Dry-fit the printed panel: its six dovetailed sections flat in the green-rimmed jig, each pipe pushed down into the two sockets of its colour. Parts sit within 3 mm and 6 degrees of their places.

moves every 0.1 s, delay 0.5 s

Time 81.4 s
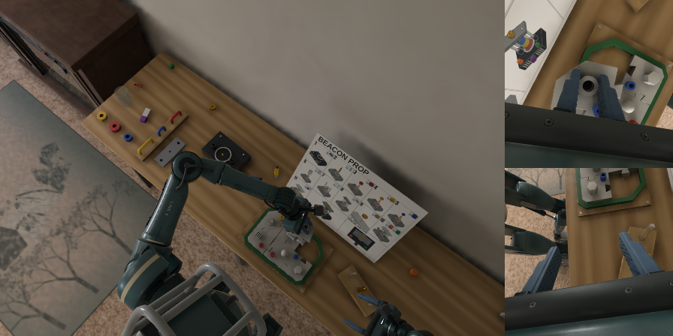C568 R571792258442571540556499583076e575782173 L546806316542588478451501413023e456738349

hold
hold
hold
hold
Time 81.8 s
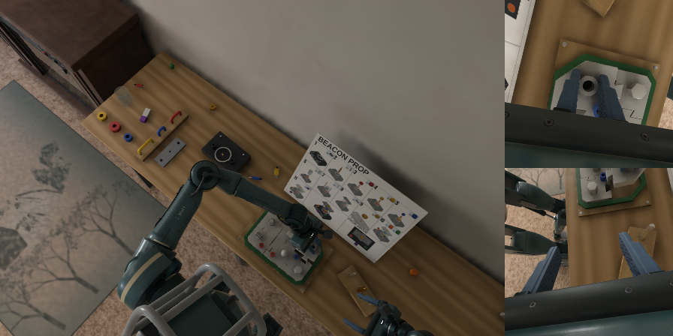C568 R571792258442571540556499583076e575782173 L551815305537588471438500422023e462745346

L500500500
L500502499500501500500
L501503497
L501504498
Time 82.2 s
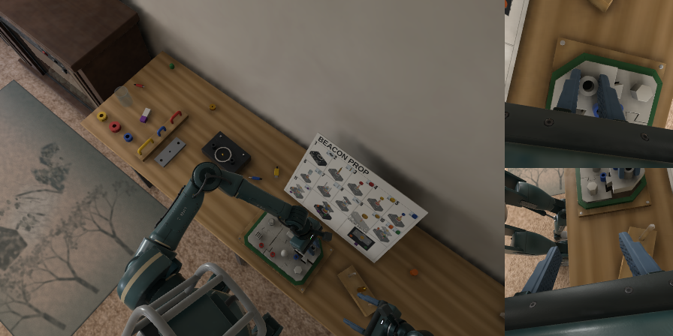C568 R571792258442571540556499583076e575783173 L551817306537588471438500422023e463745346

L501504499
L500505500
L500505500
L500504500
L500504500
L499503500
